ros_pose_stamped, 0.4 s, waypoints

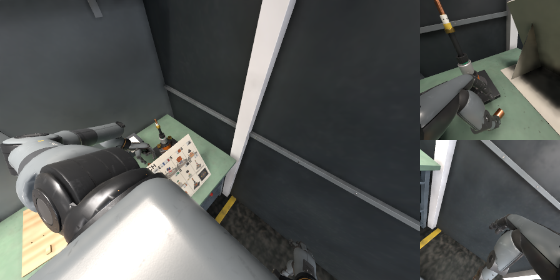R 287 -199 883, 0 1 -100, 100 0 0, 96, tips 17 -13 122, 29 106 123, 6 107 125, -18 107 121. L 201 593 882, -12 -42 -90, -99 8 10, 21, tips 17 -20 124, 26 -72 125, 6 -44 75, -13 -40 67. Base. Head 40 52. Camera 108 49 1593, 48 40 -78, 64 -77 0
right_pose: {position: {x: 0.2871, y: -0.1992, z: 0.8832}, orientation: {x: -0.708, y: -0.706, z: -0.004, w: 0.003}}
right_gripper: {position: 0.0960}
right_thumb: {thumb_x: 0.0168, thumb_y: -0.0128, thumb_z: 0.1219}
right_index: {index_x: 0.0291, index_y: 0.1060, index_z: 0.1235}
right_middle: {middle_x: 0.0056, middle_y: 0.1071, middle_z: 0.1246}
right_ring: {ring_x: -0.0180, ring_y: 0.1069, ring_z: 0.1211}
left_pose: {position: {x: 0.2013, y: 0.5930, z: 0.8821}, orientation: {x: 0.670, y: -0.708, z: 0.114, w: 0.192}}
left_gripper: {position: 0.0210}
left_thumb: {thumb_x: 0.0171, thumb_y: -0.0202, thumb_z: 0.1236}
left_index: {index_x: 0.0258, index_y: -0.0716, index_z: 0.1252}
left_middle: {middle_x: 0.0056, middle_y: -0.0439, middle_z: 0.0749}
left_ring: {ring_x: -0.0131, ring_y: -0.0403, ring_z: 0.0670}
base: {forward: 0.0000, left: 0.0000, turn_left: 0.000}
head: {pan: 0.698, tilt: 0.900}

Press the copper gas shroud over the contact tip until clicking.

right_pose: {position: {x: 0.2872, y: -0.1991, z: 0.8831}, orientation: {x: -0.708, y: -0.706, z: -0.005, w: 0.002}}
right_thumb: {thumb_x: 0.0168, thumb_y: -0.0127, thumb_z: 0.1219}
right_index: {index_x: 0.0291, index_y: 0.1059, index_z: 0.1235}
right_middle: {middle_x: 0.0056, middle_y: 0.1070, middle_z: 0.1246}
right_ring: {ring_x: -0.0180, ring_y: 0.1068, ring_z: 0.1211}
left_pose: {position: {x: 0.1936, y: 0.6018, z: 0.8666}, orientation: {x: 0.752, y: -0.596, z: 0.178, w: 0.218}}
left_gripper: {position: 0.0217}
left_thumb: {thumb_x: 0.0170, thumb_y: -0.0202, thumb_z: 0.1243}
left_index: {index_x: 0.0256, index_y: -0.0709, index_z: 0.1247}
left_middle: {middle_x: 0.0056, middle_y: -0.0439, middle_z: 0.0755}
left_ring: {ring_x: -0.0131, ring_y: -0.0396, ring_z: 0.0670}
base: {forward: 0.0001, left: 0.0000, turn_left: 0.000}
